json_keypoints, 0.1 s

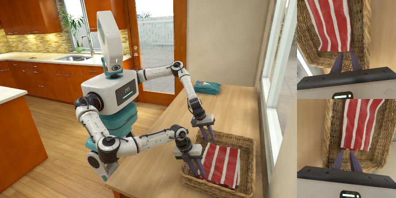R 608 -132 840, 37 13 -92, 93 -1 38, 27. L 609 150 839, 37 10 -92, -93 1 -37, 29. Base. Camera 736 -801 1558, -45 79 -42, 89 46 -8
{"right": {"points": [563.7, -148.2, 950.0, 586.9, -132.2, 831.1, 630.0, -132.6, 848.5]}, "left": {"points": [564.6, 138.2, 950.1, 586.4, 149.9, 830.2, 631.5, 149.4, 848.2]}, "base": [0.0, 0.0, 0.000]}

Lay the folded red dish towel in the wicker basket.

{"right": {"points": [562.6, -150.9, 962.2, 585.4, -134.9, 843.2, 628.6, -135.2, 860.5]}, "left": {"points": [562.2, 142.9, 962.3, 584.5, 155.0, 842.5, 629.5, 154.5, 860.7]}}
